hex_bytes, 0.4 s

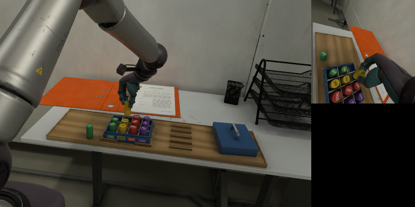R -68 416 839, 0 100 1, -63 -1 78, 18, tips 15 29 124, 24 62 125, 6 63 125, -10 42 56, -22 41 51. Base. Camera 538, 4 44 90, 100 -8 0

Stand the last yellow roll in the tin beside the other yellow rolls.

81180B9687E57B2800F6A800800800800800800800800800800800800800800800800800800
